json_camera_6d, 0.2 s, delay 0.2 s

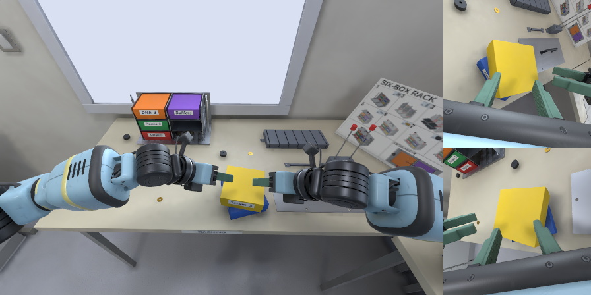R 125 102 501, -47 16 87, 88 16 45, 55. L -2 86 514, 66 24 71, 73 0 -68, 55. Base. Head 0 44. Camera 593, 0 -72 -69
{"right": {"position": [0.125, 0.102, 0.501], "rotation": [0.067, -0.973, 0.221, 0.880, 0.162, 0.447], "gripper": 0.055}, "left": {"position": [-0.002, 0.086, 0.514], "rotation": [0.158, -0.972, 0.175, 0.731, -0.004, -0.682], "gripper": 0.055}, "base": [0.000, 0.000, 0.000], "head": [-0.001, 0.768]}

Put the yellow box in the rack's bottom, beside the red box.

{"right": {"position": [0.129, 0.102, 0.496], "rotation": [0.160, -0.969, 0.187, 0.859, 0.230, 0.457], "gripper": 0.055}, "left": {"position": [0.004, 0.084, 0.517], "rotation": [0.168, -0.972, 0.167, 0.725, 0.008, -0.689], "gripper": 0.055}, "base": [0.000, 0.000, 0.000], "head": [-0.003, 0.768]}
